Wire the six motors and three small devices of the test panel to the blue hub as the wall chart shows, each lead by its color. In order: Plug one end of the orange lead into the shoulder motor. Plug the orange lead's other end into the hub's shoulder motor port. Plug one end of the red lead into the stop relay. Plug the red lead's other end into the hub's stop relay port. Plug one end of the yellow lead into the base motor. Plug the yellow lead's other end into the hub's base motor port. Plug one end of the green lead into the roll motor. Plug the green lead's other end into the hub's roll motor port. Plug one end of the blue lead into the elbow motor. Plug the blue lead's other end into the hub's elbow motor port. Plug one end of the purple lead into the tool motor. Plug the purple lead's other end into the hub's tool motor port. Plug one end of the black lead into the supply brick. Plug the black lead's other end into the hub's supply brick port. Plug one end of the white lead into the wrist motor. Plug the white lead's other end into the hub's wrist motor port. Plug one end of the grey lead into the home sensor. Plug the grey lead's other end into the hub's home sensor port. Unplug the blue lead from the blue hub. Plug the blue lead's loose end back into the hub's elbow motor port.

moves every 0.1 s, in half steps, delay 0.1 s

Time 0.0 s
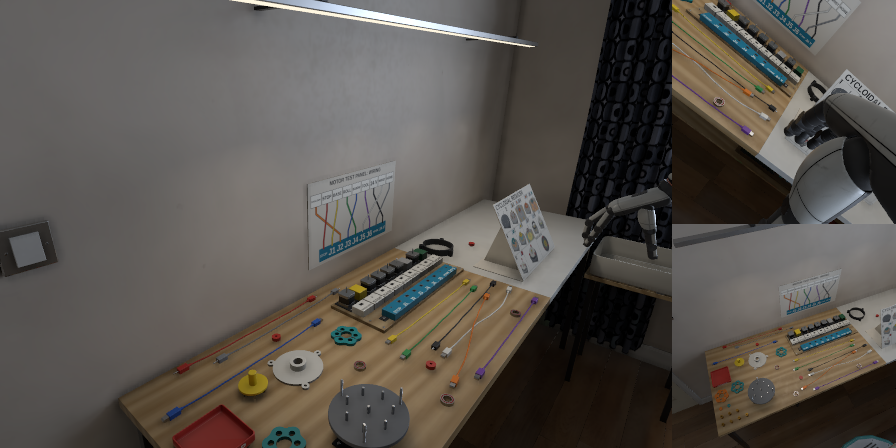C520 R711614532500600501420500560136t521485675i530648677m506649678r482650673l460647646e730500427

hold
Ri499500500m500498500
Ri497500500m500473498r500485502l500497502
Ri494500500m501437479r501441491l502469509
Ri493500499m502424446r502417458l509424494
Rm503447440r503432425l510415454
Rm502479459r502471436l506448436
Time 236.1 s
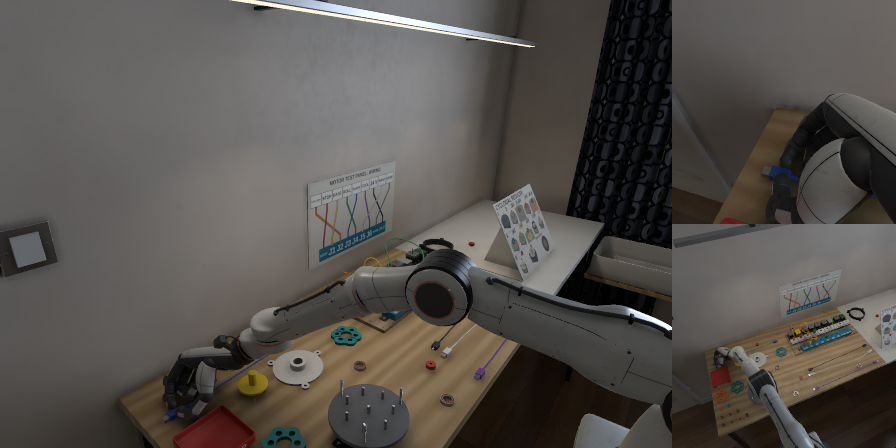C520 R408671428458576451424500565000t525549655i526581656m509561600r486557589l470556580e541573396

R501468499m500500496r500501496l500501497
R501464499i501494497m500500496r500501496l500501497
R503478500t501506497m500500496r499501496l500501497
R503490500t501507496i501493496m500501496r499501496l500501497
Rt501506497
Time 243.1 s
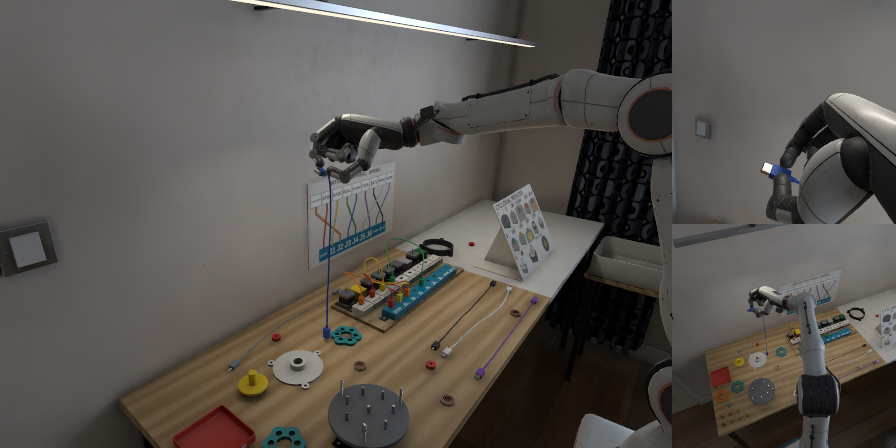C520 R490543466434570472427451548001t524550655i526581657m509564589r485561579l469559572e603505381

R543498391499456484500
R542498392499456484500
R539498398499456484500
R538498408497454486500
R532496416499454487500
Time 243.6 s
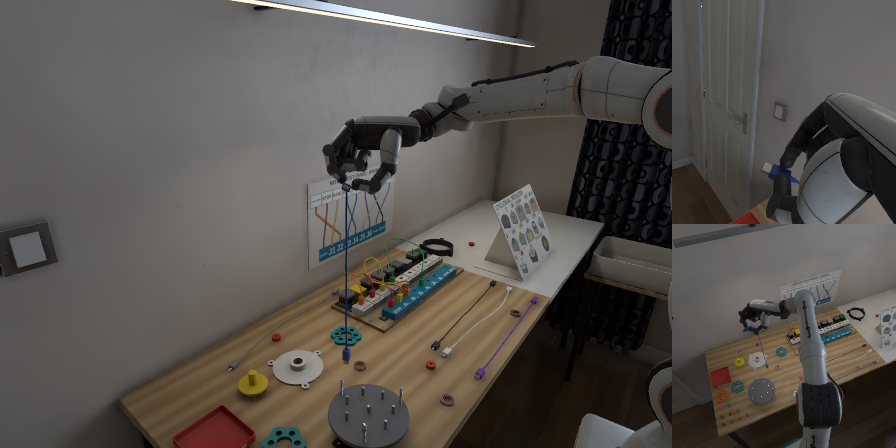C520 R503543434461578451408462512001t524550655i526581657m509564589r485561579l469559572e605502375

R528498426499456487500
R527500433500458486500
R524500442499472490500
R520498452
R518498459
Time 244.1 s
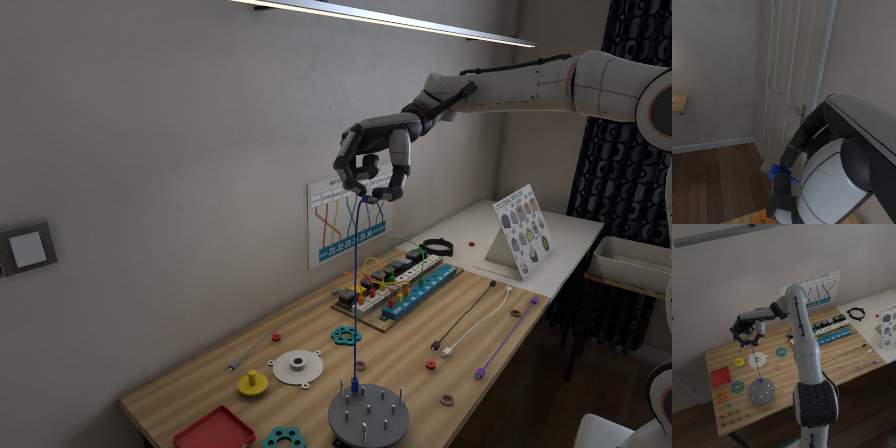C520 R511543415485581443406470483001t524550655i526581657m509564589r485561579l469559572e603503375

R517498466
R513500476t501512494i502489494
R508498486t501511495i502490495
R504498493t500507497i501494497r500501499l500500499
hold
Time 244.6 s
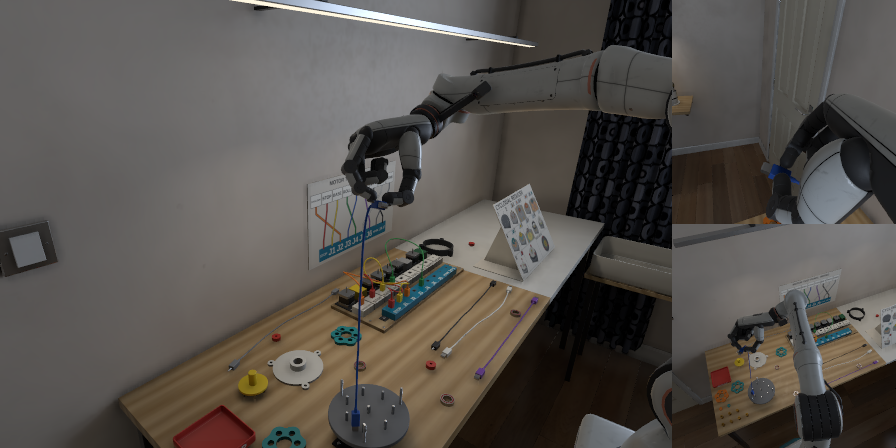C520 R514543409485580442406470483002t524550655i526581657m509564589r485561579l469559572e607501368

Rl501500500
hold
hold
hold
hold
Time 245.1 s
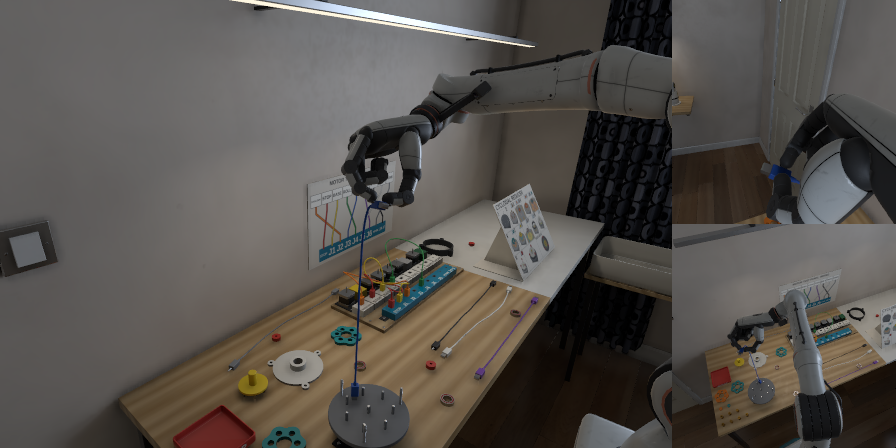C520 R514543408486580442406470483002t524550655i526581657m509564589r486562579l469560572e607501368

hold
B499496500
B498489500
B498481500
B497474500
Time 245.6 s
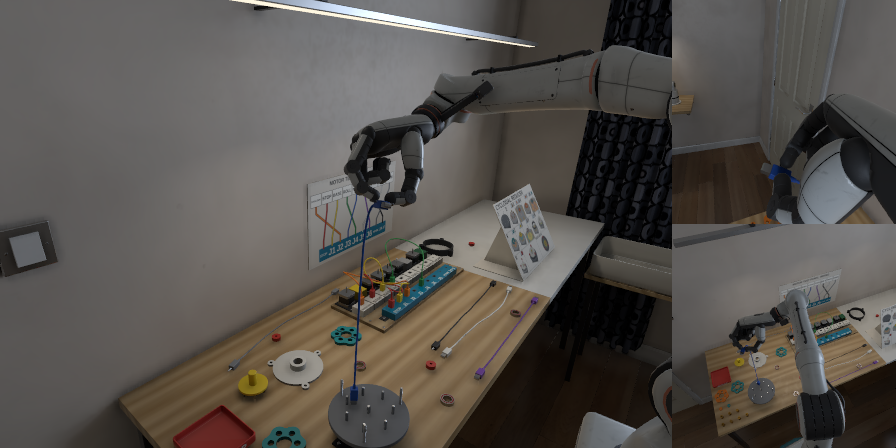C520 R516543410486580442406471482002t524550655i526581657m509564589r486562579l469560572e608501370

B495467500
B494461499
B494455499
B493449500
B492443500
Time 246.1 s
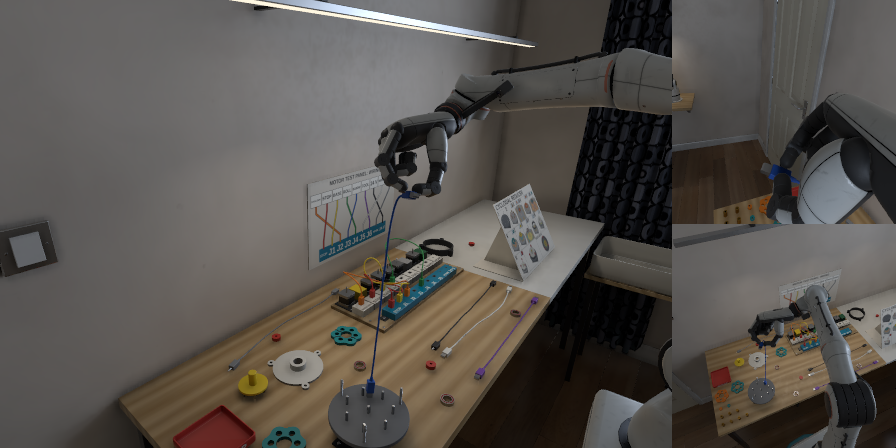C520 R529543423486580442406471483002t524550655i526581657m509564589r486562579l469560572e622501383

B492440499
B491436499
B491434499
B490430499
B490428499
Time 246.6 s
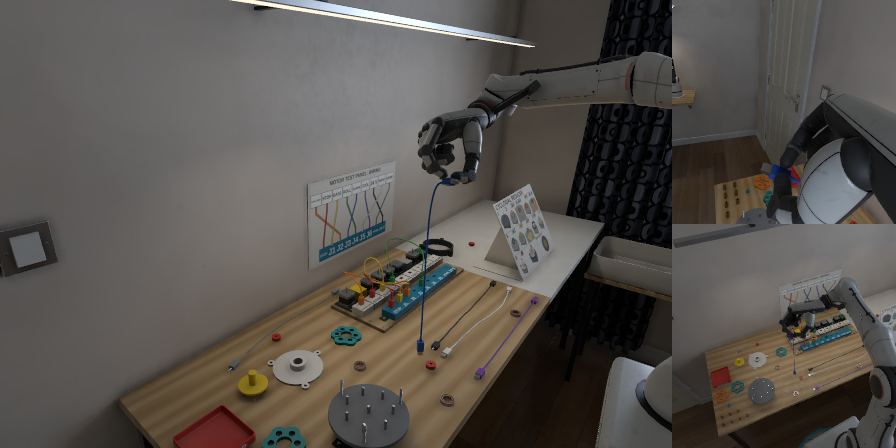C520 R553543447485580442406471483002t524550655i526581657m509564589r486562579l469560572e646501407

B490427500
B490428500
B490429499
B490431499
B491434499
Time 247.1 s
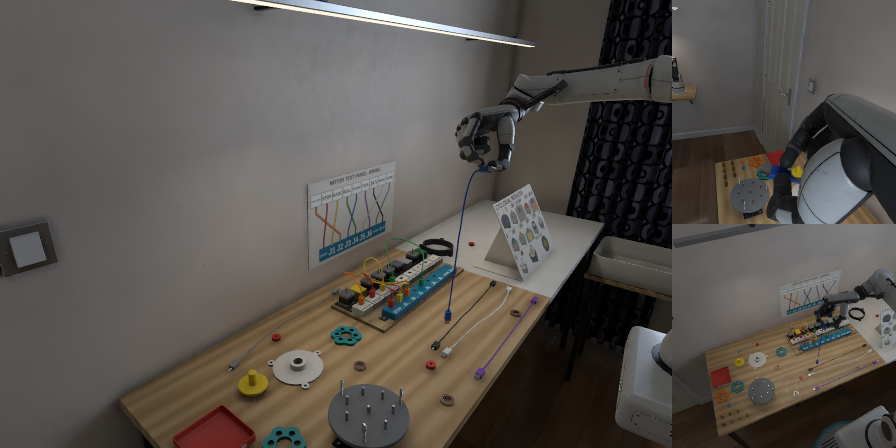C520 R581543475485580442406470483002t524550655i526581657m509564589r486562579l469560572e674501434

B491437499
B492440500
B492445500
B493450499
B494455499
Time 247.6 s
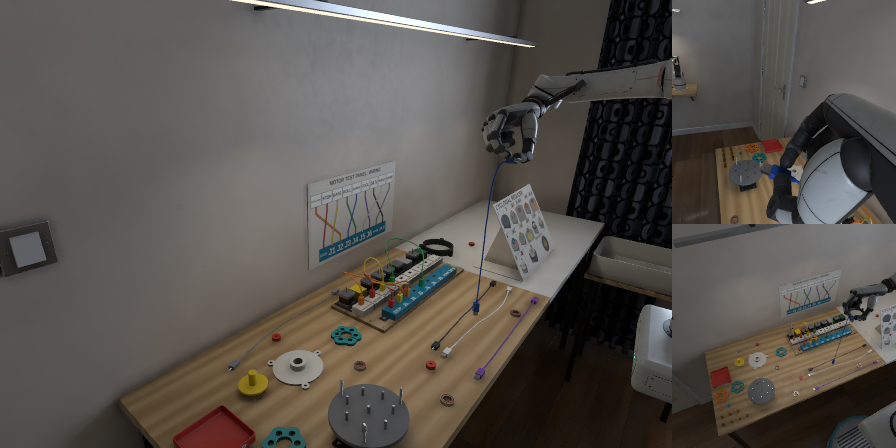C520 R607543501485580442406470483002t524550655i526581657m509564589r486562579l469560572e698501458

B495462500
B496469500
B497476500
B497483500
B498490500
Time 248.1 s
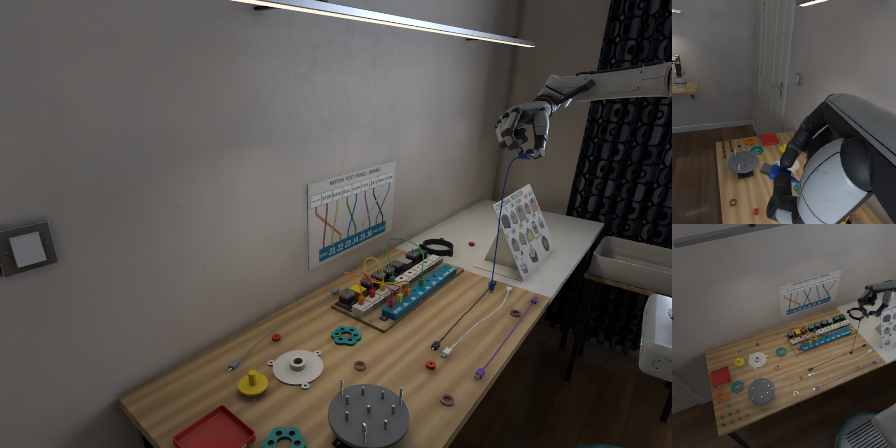C520 R620543514485580442406470484002t524550655i526581657m509564589r486562579l469560572e712501472

hold
hold
hold
hold
hold
